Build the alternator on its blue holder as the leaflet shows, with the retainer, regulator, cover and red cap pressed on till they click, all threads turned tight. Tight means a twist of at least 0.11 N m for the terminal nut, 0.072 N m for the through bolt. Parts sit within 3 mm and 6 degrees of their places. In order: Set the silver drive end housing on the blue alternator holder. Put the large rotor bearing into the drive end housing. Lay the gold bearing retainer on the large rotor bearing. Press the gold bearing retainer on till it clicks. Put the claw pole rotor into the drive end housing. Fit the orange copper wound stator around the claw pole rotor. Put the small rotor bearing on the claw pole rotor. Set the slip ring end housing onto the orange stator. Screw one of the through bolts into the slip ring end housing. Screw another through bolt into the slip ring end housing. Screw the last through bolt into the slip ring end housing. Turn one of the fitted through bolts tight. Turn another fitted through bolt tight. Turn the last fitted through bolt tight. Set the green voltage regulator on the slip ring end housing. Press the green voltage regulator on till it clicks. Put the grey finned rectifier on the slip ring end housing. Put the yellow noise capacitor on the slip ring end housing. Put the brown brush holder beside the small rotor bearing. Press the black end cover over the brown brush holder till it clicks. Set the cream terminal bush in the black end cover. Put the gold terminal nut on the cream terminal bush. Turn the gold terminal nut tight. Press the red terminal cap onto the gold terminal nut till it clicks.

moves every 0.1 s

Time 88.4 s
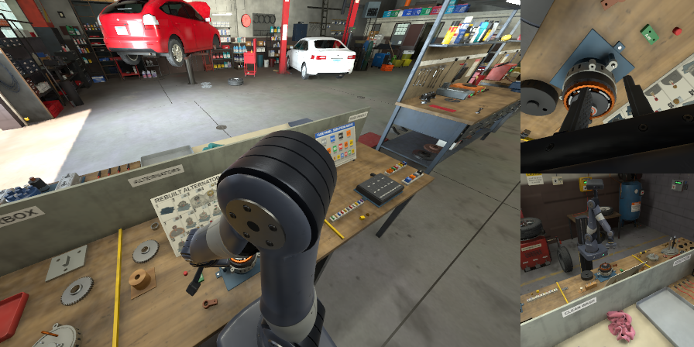C539 R462658318501597523400500502044e505530284

B472559501
B472560501
B472558501
B474554500
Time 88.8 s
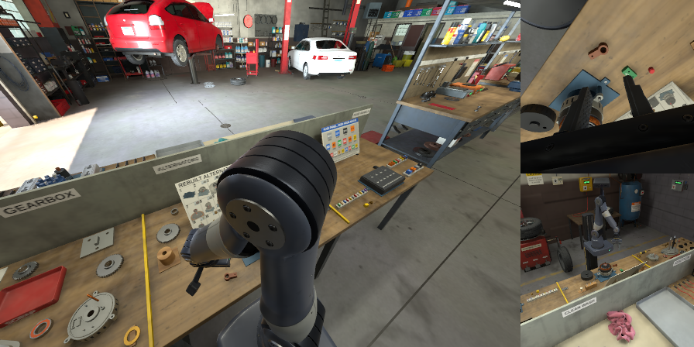C539 R463657318501597523400500502044e505530284

B476549500
B480543501
B484534501
B488525500
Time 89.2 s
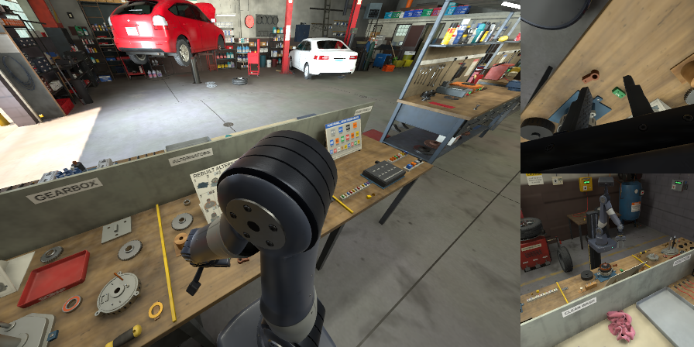C539 R463657318501597524400500502044e504530283

B493515500
hold
hold
hold
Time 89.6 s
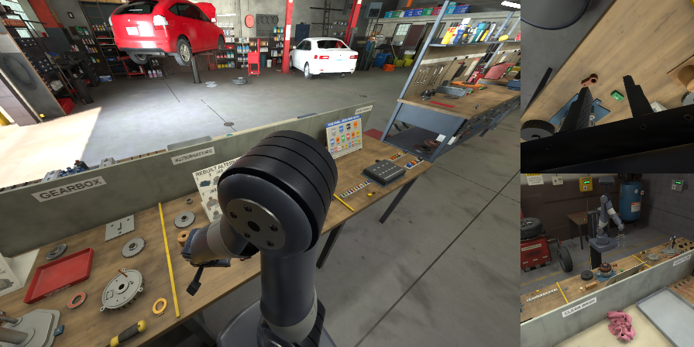C539 R463657318501597523400500502044e503530281

hold
R497500499500500500516
R484503499499500500500
R468506498
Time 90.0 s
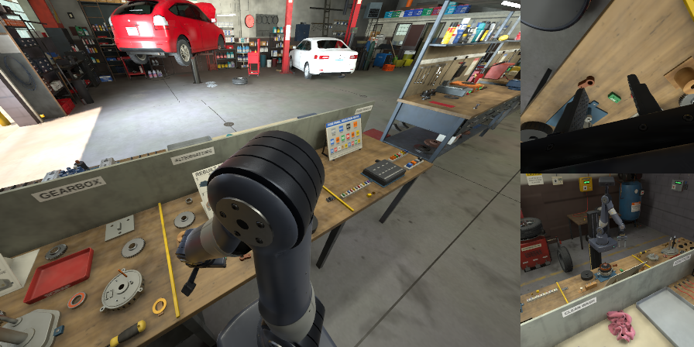C539 R457658318501597523400500502059e500531282

R455508496498501500500
R449509495497501501500
R446510495496501501500
R446510495496501501500
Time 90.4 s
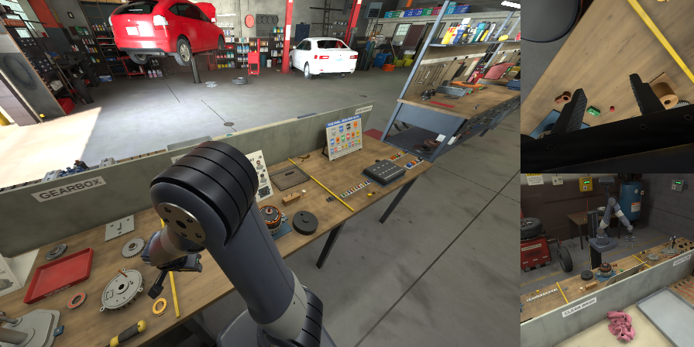C539 R435663316501598518400501503060e484536287

R447510495496501501500
R447510495495501501500
R446510495495502501500
R446510495495502501500
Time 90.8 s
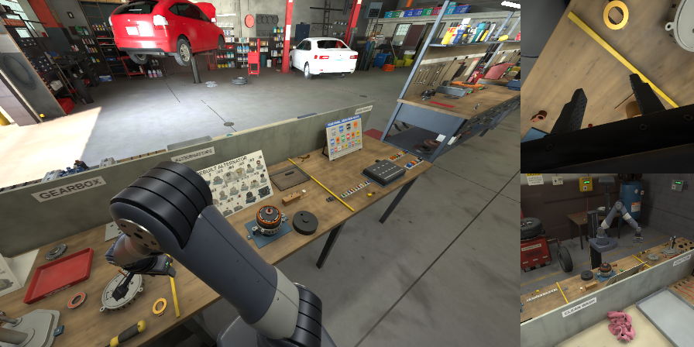C539 R411667314501599512400500506060e467545290

R447509495495501501500
R447509494495501501500
R447509494496501501500
R447509495496501501500
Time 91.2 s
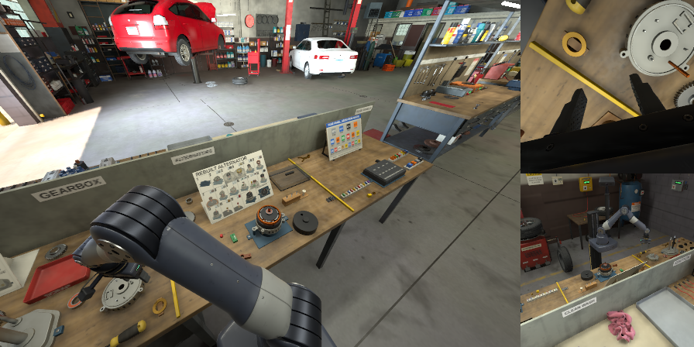C539 R387672311501600505400501508060e452558291

R446509495496501501500
R448509496497501501500
R457508496498501501500
R467506497
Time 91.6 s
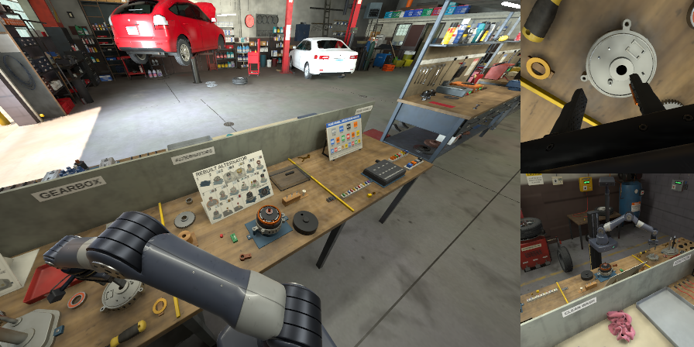C539 R367676310501600500400501509060e440575292

R479502498499500501500
R490500499
R497499500
hold
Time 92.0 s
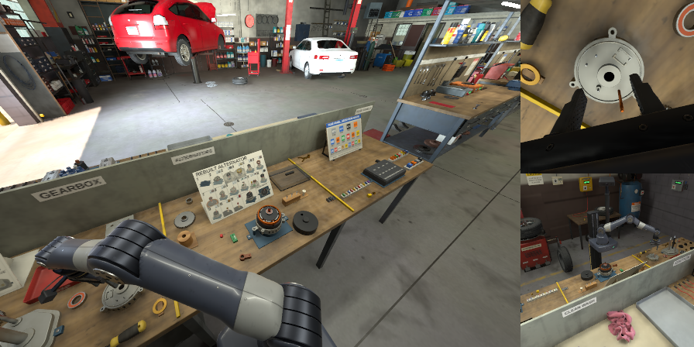C539 R362676310500600500400500509060e436582293

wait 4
R502499499
hold
hold
hold
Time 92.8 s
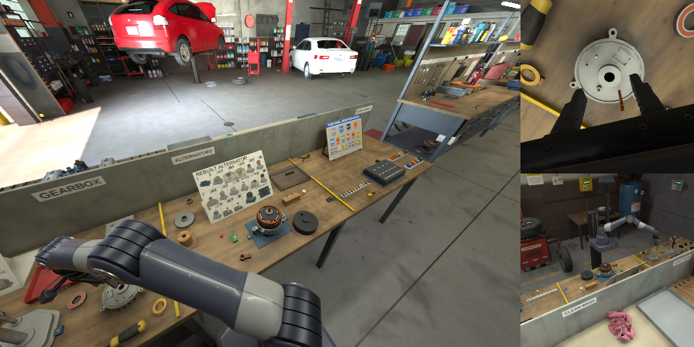C539 R362676309500600500400500509060e437581292

R502512506500501500500
R503526512
R503536510500501500500
R502538504
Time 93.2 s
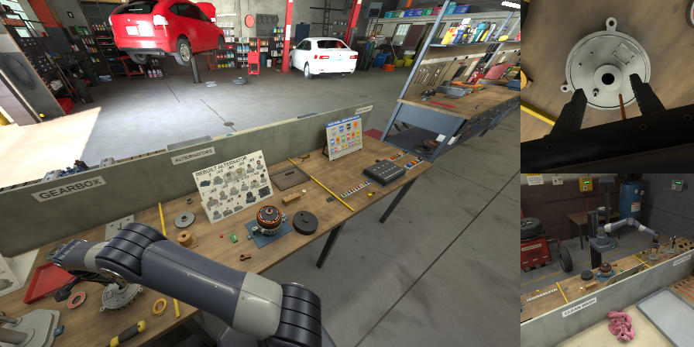C539 R363688313501600500401501510060e435587295

R502532501
R501520501
R501509500
hold
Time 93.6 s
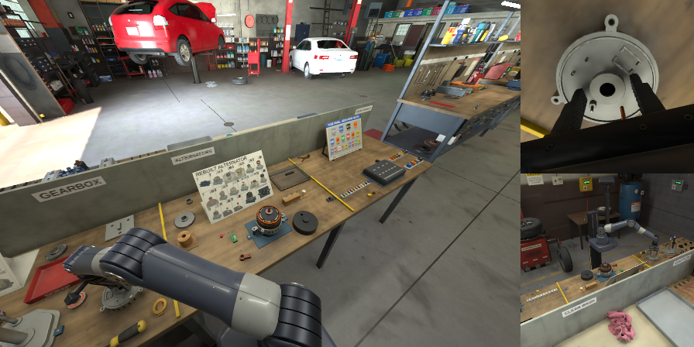C539 R362695313500600500401500510060e432593296

R502504500500500499460
R502504500500500499460
R503504500500500499460
R504504500500500499460
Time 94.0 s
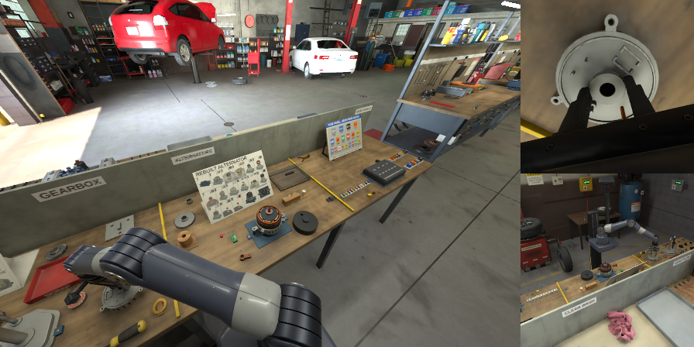C539 R362695313499600500401499510046e433592296

R503504500500500499490
R503504500500500499490
R503504500500500499490
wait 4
R502501500500500499514
R501499500500500500500
hold
R501497499
R501489498
R501478496
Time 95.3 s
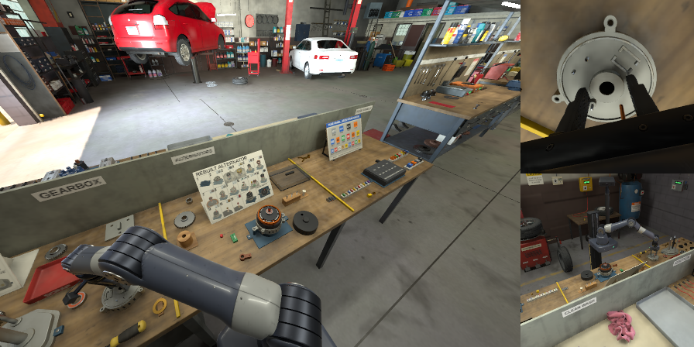C539 R362692313499600500401499510055e433591295

R502467494
R502464492500500499500
R501468493
R501477495
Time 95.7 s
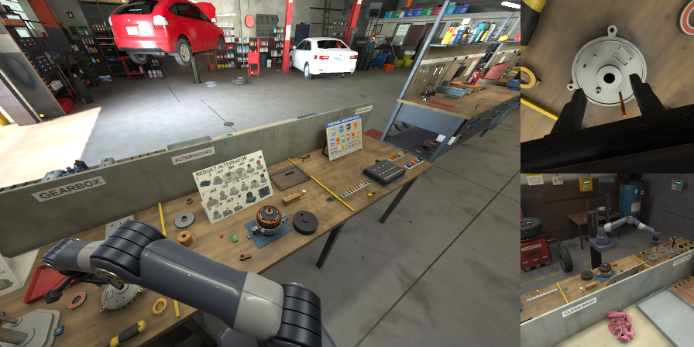C539 R362679310500600500401500510060e436583293

R501486497
R501492499
hold
hold
hold
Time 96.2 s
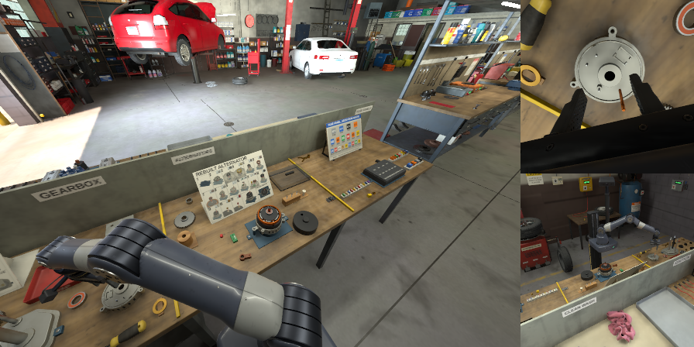C539 R362676310500600500401500510060e437581293

R502506503500506500500
R502514507500512500500
R501520508500514500500
R501522507500513500500
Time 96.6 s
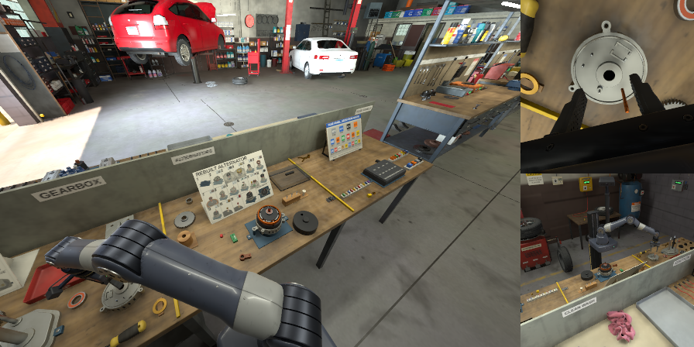C539 R362682312500600500403500524060e435584294

R502528504
R502532502500502500500
R501526500
R501516500
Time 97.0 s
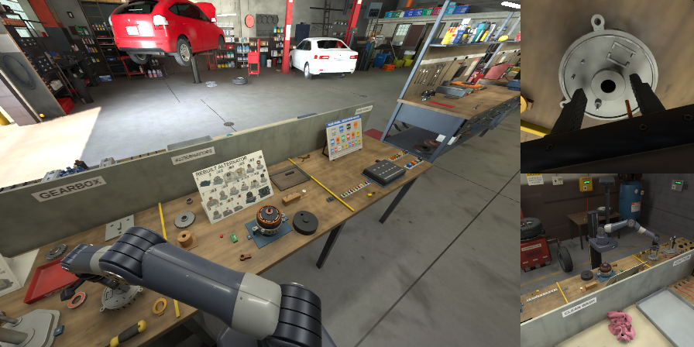C539 R363694313501600499405501531060e433592296

R501507500
R501502500
hold
R502499499500500500460
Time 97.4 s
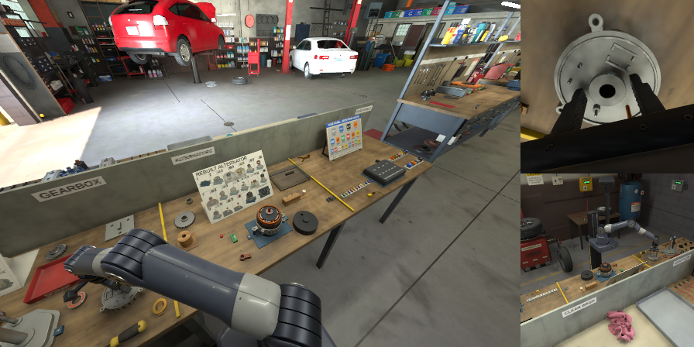C539 R362697313501600499405501531060e432594296

R502499499500500500460
R501499500500500500460
R501499500500500500460
R501499500500500500490
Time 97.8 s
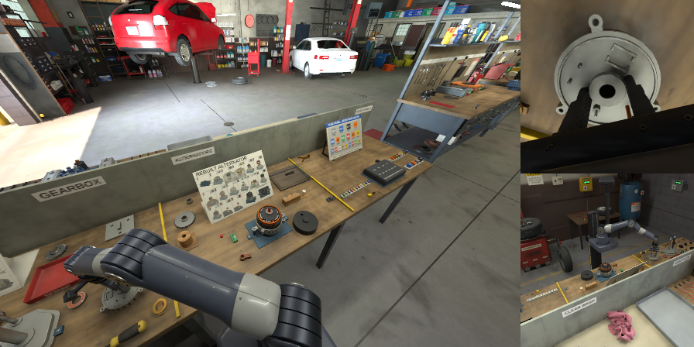C539 R363697313501600499405501531046e432594296

R501499500500500500490
R501499500500500500490
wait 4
R501483500
R503466501
R512457507
R523459515
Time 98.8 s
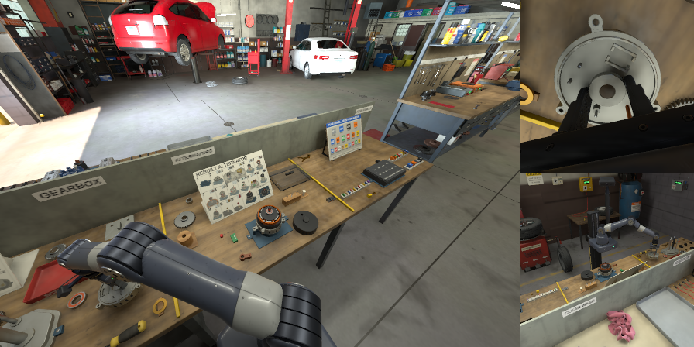C539 R365686314501600500405501531046e436585296

R534470522
R540480526
R544486529
R544486529
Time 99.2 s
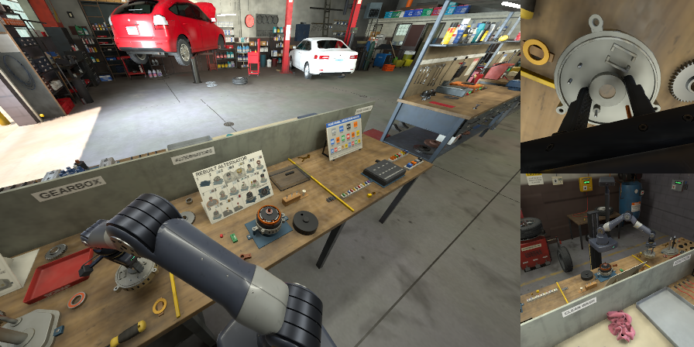C539 R381677325500600499405501531046e446570301

R543486528
R543486528
R544487529
R544487529
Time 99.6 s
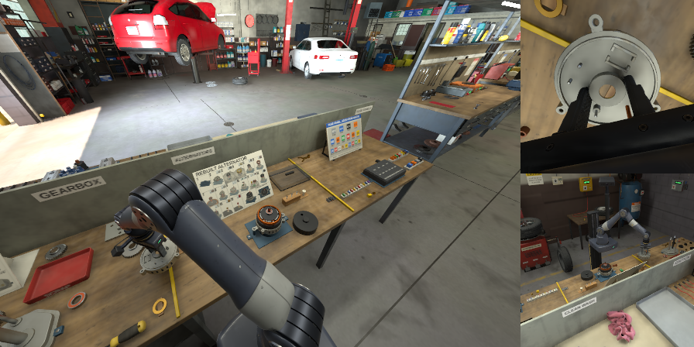C539 R399672338500600499405501531046e457560306

R544487529
R544486528
R543486528
R543487529500500500500
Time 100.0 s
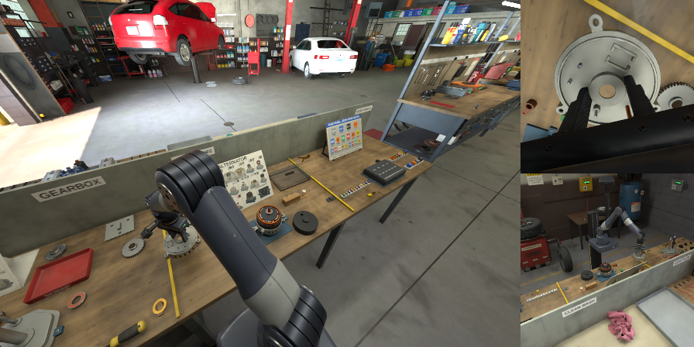C539 R418667350500600499405501531046e468553311

R544487529
R544487529
R543487528
R544487528
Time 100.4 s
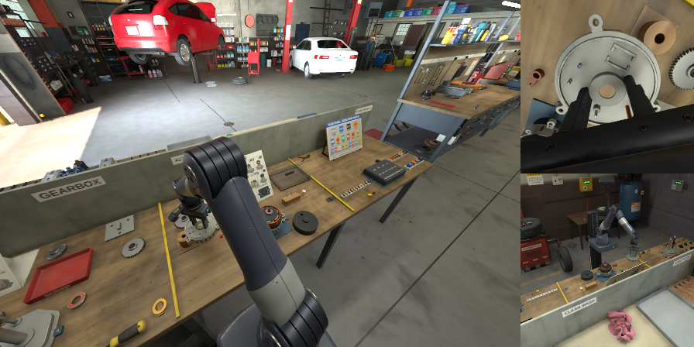C539 R437662362500600499405500531046e480548315

R543486528
R544487528
R543487528
R544487529
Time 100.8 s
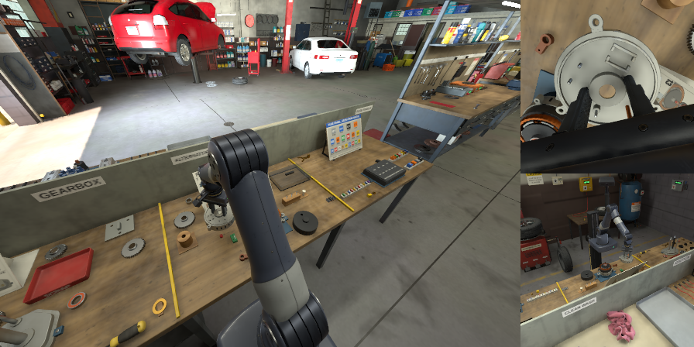C539 R455657375500600499405500531046e490546319

R543487528
R543486528500500500500
R544486529
R542488527
